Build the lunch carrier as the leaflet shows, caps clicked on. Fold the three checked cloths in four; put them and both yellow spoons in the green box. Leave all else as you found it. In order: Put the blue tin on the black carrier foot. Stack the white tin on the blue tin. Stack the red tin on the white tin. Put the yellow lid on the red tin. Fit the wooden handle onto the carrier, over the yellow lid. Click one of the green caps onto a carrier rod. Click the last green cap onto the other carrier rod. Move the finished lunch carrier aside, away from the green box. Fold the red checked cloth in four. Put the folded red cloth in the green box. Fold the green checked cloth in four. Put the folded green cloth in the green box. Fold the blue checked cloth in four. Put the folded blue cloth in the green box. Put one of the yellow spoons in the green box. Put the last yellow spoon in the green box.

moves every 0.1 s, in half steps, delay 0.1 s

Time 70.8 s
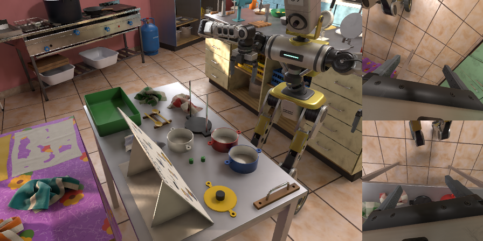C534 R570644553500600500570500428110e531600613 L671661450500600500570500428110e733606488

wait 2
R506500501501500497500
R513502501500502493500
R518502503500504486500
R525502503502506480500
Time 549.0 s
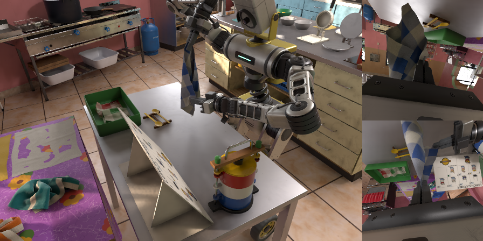C534 R504598528459585467563500422002e493566609 L509647508427521565434500425002e590613417

R495506492498482501500 L533476458485522488500e563454491
R494506490498480501500 L530472460484526486500e554464497
R493506488498480501500 L527474460481526484500e542474500
R493508488498480501500 L527474460481524484500
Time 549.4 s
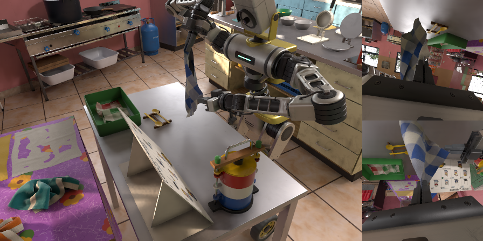C534 R503599526464584461573500432002e491570610 L517642499440534572423499436002e604603415

R494508487498480501500 L524474459479522485500
R493510488498480501500 L520472460478518483500
R490512485498482501500 L511474458475512483500
R489514483498482501500 L505476459471508483500
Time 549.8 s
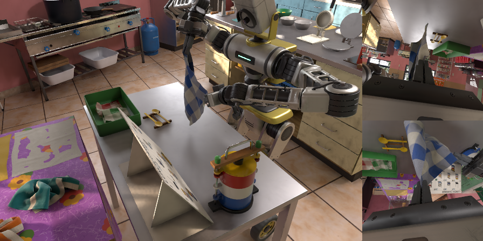C534 R501601524469584455583500444002e489574612 L522636489457552574414500449002e609597415

R489514483498482501500 L502476458471506483500e486450511
R489514483497482502500 L500474458471504483500e483444515
R488516481497484502500 L500474458468502482500e481450514
R487516482498484501500 L500476458468502482500e476458515
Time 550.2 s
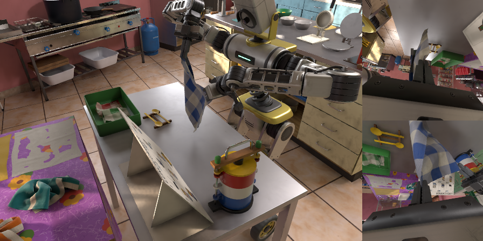C534 R499604520475583450589500455002e487578612 L523631480467571562412500453002e607587418

R486516481498482501500 L493478459469502484500e471456518
R483518480496484500500 L487480461469502484500e464454522
R480520479496486500500 L481480462469502484500e457456525
R478520480497484502500 L478482464469500484500e454456529
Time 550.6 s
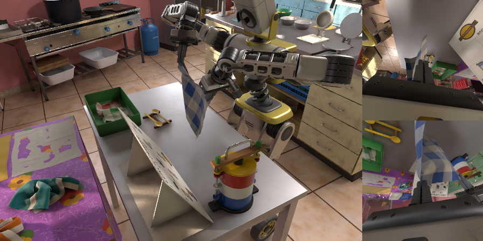C534 R496608516481581445594500467002e485582612 L522625471478588543411500454002e601577422

R477520479497484502500 L475484464469500484500
R478522480496486500500 L475484464469500484500
R478520480496488500500 L476482465471500483500
R481518484498488501500 L479482471474500485500
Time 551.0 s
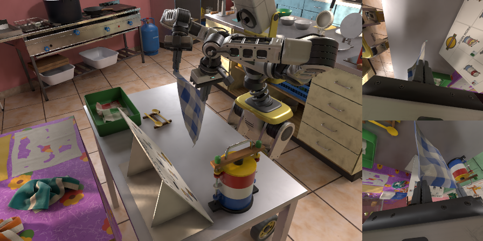C534 R491613511487580441597500478002e483587612 L516622463489597521411500455002e591569428

R485512488498490501500 L483488477479500489500
R490508492498494501500 L490492485487500494500
L496496493493500497500
hold
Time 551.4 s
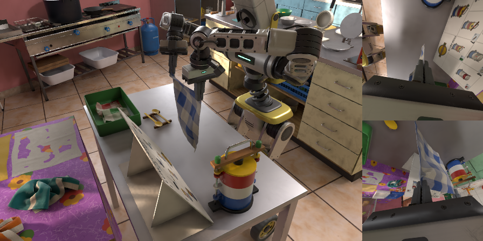C534 R487616508490579439599500484002e482590611 L513619458497600506411500454002e583565434

R500500500
hold
hold
hold
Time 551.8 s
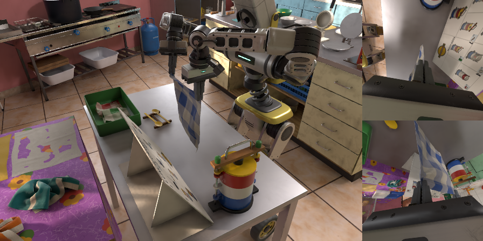C534 R487616508490579439599500485002e482590611 L513619458498600505411500454002e583565434

hold
hold
hold
hold
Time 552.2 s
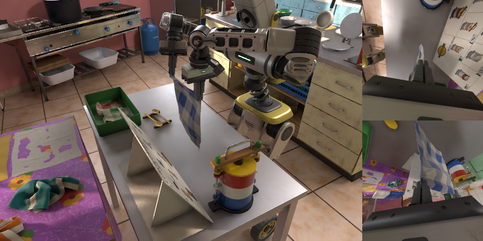C534 R487616508490579439599500484002e482590611 L513619458498600505411500454002e583565434

hold
hold
hold
hold
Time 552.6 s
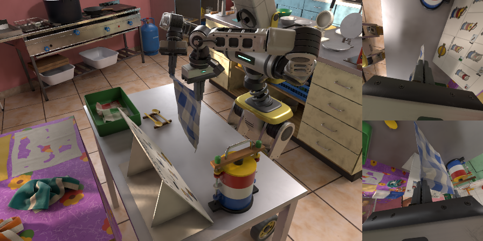C534 R487616508490579439599500484002e482590611 L513619458498600505411500454002e583565434

hold
hold
hold
hold
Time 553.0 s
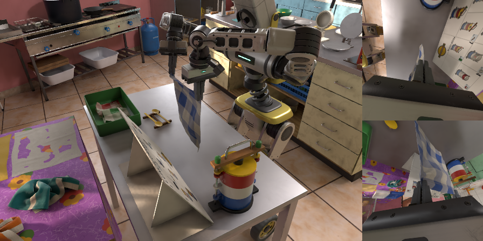C534 R487616508490579439599500484002e482590611 L513619458498600505411500454002e583565434

hold
R495502496 L495502496
R489508493 L488506491498502501500
R476514489 L477512486e484502505
